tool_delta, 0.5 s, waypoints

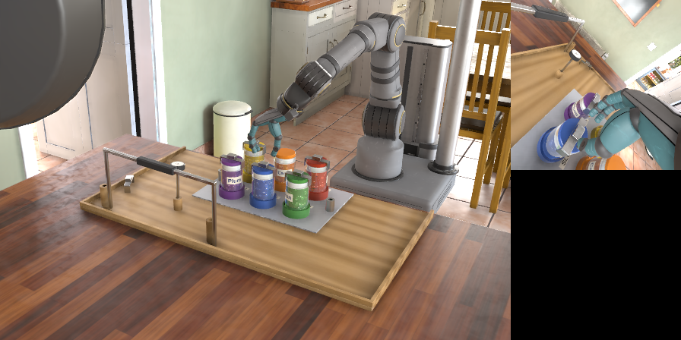R 31 547 1295, -2 100 -2, -85 -1 52, 36, tips 13 15 104, 20 64 105, 5 64 105. Base. Camera 705, 1 42 91, 100 -2 0

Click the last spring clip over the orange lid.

R500500500500500500501t500501500i500500500m500500500 B500434500
